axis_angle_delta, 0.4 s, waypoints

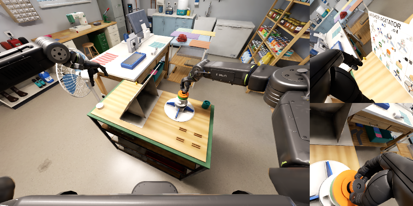R 644 -195 214, -17 -5 -98, 94 30 -18, 23, tips 12 20 104, 20 56 106, 5 56 106, -9 34 56, -18 33 50. L 575 282 352, 1 -1 -100, -90 43 -1, 80, tips 12 7 104, 20 -86 105, 6 -85 105, -8 -34 55, -18 -33 50. Base. Head 0 49. Camera 134 1 669, 66 0 -75, 0 -100 0

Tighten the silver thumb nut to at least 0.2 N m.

right position: -0.1 0.0 0.0; rotation: 0.00 -0.01 -1.00 26.0; gripper: 0.4; thumb: 0.2 2.1 -0.6; index: -0.2 -1.0 -0.3; middle: 0.0 -1.0 -0.4; ring: 0.0 0.0 -0.3; little: 0.1 0.0 -0.2
left position: 0.0 0.0 0.0; gripper: 8.0; thumb: 0.0 -0.1 0.0; index: 0.0 0.1 0.0; middle: -0.1 -0.1 0.1; ring: 0.0 0.0 0.0; little: 0.0 0.0 0.0
base: 0.0 0.0 0.0
head: 0.1 0.0
